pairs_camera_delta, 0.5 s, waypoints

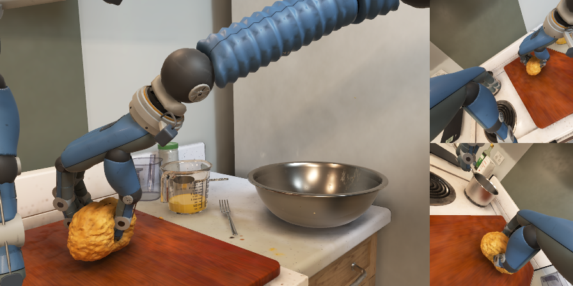R -204 144 723, -7 92 39, -98 -13 13, 35, tips 29 45 197, 37 103 199, 7 108 199, -22 112 193. L -240 93 405, 3 98 17, 72 10 -69, 154, tips 26 17 196, 37 -167 198, 7 -168 200, -22 -169 194. Camera 345, -3 -99 -17

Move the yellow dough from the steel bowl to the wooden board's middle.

R: position x=+0 y=+10 z=+3 rotation rx=+0.6 ry=-0.2 rz=+1.6 grip=-15 thumb thumb_x=-1 thumb_y=+12 thumb_z=-2 index index_x=-1 index_y=-8 index_z=-1 middle middle_x=+0 middle_y=-5 middle_z=-1 ring ring_x=+0 ring_y=-1 ring_z=+0 | L: position x=+1 y=+0 z=+0 rotation rx=+0.0 ry=+0.0 rz=+0.0
